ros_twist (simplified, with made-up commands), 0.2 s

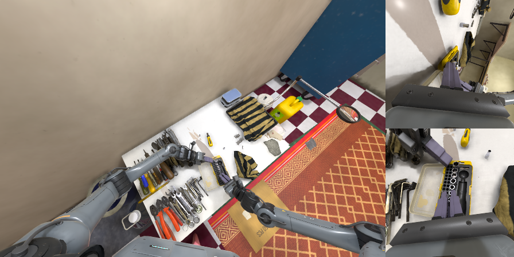R 300 -163 48, 52 49 -70, 69 -73 0, 9. L 390 -84 35, 2 -88 -48, 1 -48 88, 0. Base. Camera 220 8 880, 41 6 -91, 14 -99 0

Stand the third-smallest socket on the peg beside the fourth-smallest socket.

right_twist: {linear: {x: 0.000, y: 0.000, z: 0.000}, angular: {x: 0.00, y: 0.00, z: 0.00}}
right_gripper: {position: 0.024}
left_twist: {linear: {x: 0.000, y: 0.000, z: 0.000}, angular: {x: 0.00, y: 0.00, z: 0.00}}
left_gripper: {position: 0.000}
cmd_vel: {linear: {x: 0.000, y: 0.000}, angular: {z: 0.00}}
